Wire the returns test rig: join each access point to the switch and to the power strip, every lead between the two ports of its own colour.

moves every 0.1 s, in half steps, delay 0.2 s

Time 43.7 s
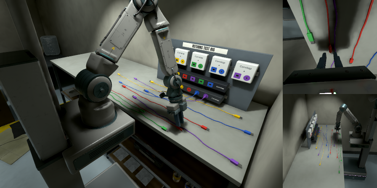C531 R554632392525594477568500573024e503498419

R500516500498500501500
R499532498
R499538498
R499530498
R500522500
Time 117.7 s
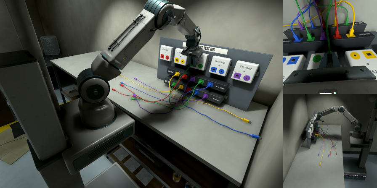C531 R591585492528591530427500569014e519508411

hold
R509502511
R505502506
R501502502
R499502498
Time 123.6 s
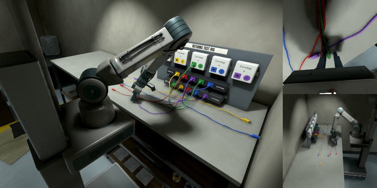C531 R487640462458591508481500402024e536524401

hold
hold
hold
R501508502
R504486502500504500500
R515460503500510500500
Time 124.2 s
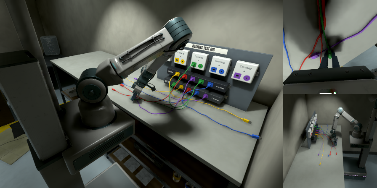C531 R487640462458590508481500402012e536525400

R544436505500526500500
R573428506500544500500
R593432508500554500500
R595436506500556500500
R593440508500556500500
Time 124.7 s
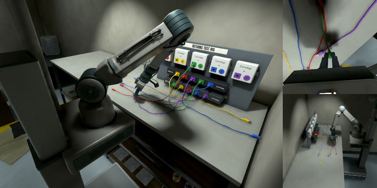C531 R495630463460591515465500406012e534517391

R592442506500558500500
R590446505500558500500
R589448503500556500500
R588450502500556500500
R587452500500556500500
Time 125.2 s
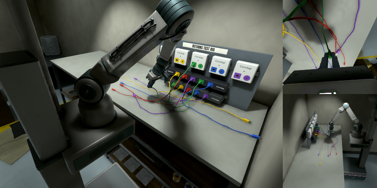C531 R518615465472591532425500434012e527507378

R584454500499556498500
R584458497499556498500
R587458500500556500500
R589460503500556500500
R592462506500556500500
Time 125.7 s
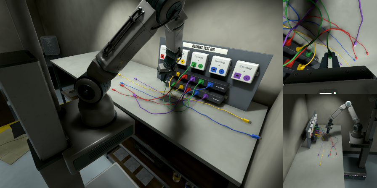C531 R540603466490591541403500477012e518498376

R593462511499556498500
R598462514499556498500e488492542
R602464516499556498500
R604466517500556497500
R603466520500556497500
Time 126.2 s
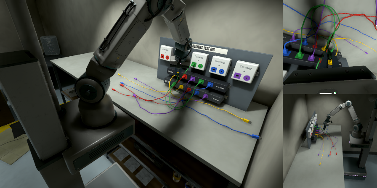C531 R563593468510591541403500525012e512494383

R600472525499552498500
R593484529500542500500
R568500531500526500500
R542508525
R516506516
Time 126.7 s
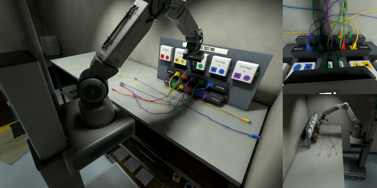C531 R588585474527591532424500565012e514498398

hold
R500500500
hold
hold
R509494508498502501500
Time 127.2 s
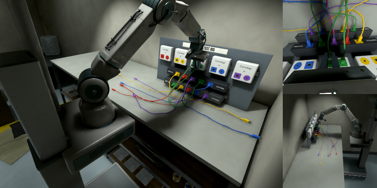C531 R593586477529591531427500568012e517502402

R517490514497502503500
R521492519497500503500
R517498517
R514498514
R512498514
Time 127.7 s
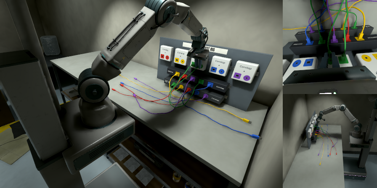C531 R596585480527592529427500568012e519504404

R512500514
R510500512
R508498506
hold
hold
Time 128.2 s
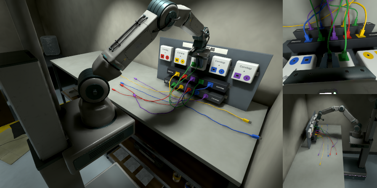C531 R599585483527592529427500568012e522508407

hold
R508500506
R512500511
R514498514
R517500517
hold
R517500514
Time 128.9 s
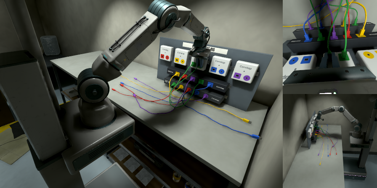C531 R599585483526592528427500568012e523510408

hold
hold
R508498506
R504498502
R502498499
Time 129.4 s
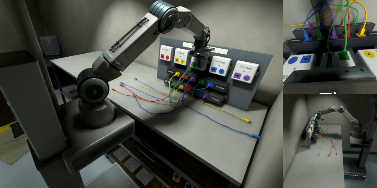C531 R600585484526592528427500568012e523511409

R499498498
R499498498
hold
hold
R499498498500500500518
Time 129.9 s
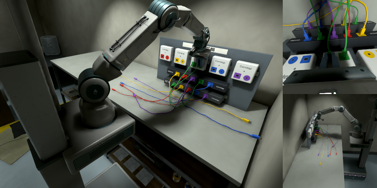C531 R600585484527592529427500568012e522509408

hold
hold
hold
R499492493500502500500
R496476483500504500500
R501476452502514499500
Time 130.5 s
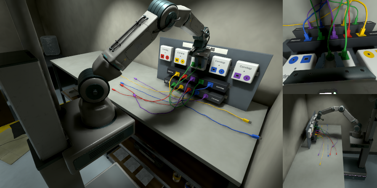C531 R599585484527592529427500568030e522509408

R513498410503530495500
R529524379505542493500
R535538368506546492500
R538546368505548493500e488482471
R539548370504548492500
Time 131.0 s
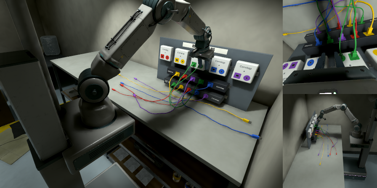C531 R602584468535590525440500580030e517501401

R539550370504548492500
R538550371502548490500
R536552372501548492500
R538554374499546490500
R539556373499546490500
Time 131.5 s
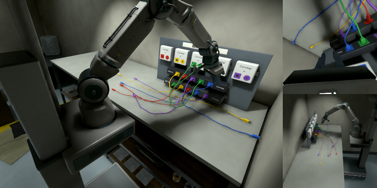C531 R612596435549586512478499598030e516499398

R538558371498548491500
R536554372498548491500
R538554374498546491500
R538554374497546490500
R539556373495548491500
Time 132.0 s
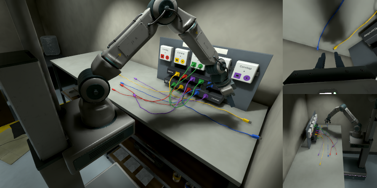C531 R622610404556582490519500598030e521506404

R545558383495546491500
R557562400494544492500
R567558446495536494500
R574546510497520497500
R567530551
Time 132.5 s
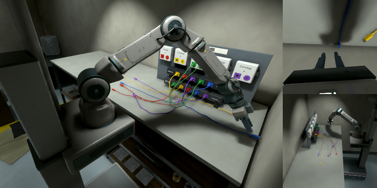C531 R633624374553578466555500583030e534526409

R548518548
R527510529
R512504514
hold
hold
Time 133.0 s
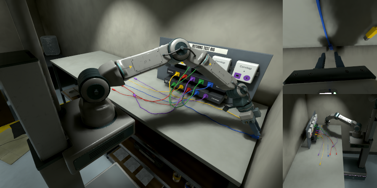C531 R647631380550577460562500578030e541544411

hold
R496512501505492506500
R493524504510486512500
R496532501509488511500
R498530501505494506500
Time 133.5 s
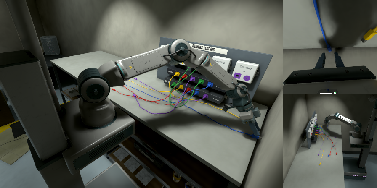C531 R647633381549579463560500580030e541545410

R500526503
R500518500
hold
R500504500
hold
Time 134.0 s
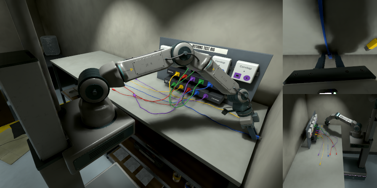C531 R647639381548582468556500583030e544546405

hold
R500500500500500500470
hold
hold
hold
R500496500
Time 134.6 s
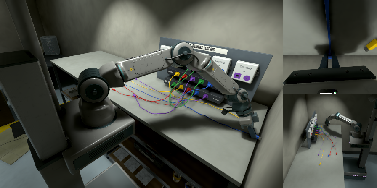C531 R646639381548582468556499583011e544546405

R500490500
R500480500
R502472499
R502472499e497480490
R502480499
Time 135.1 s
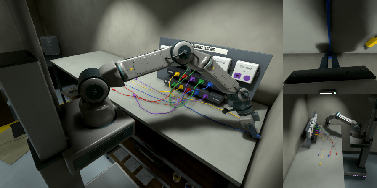C531 R647637381548582468556499583011e543545405

R500488500
hold
R500498500
hold
hold
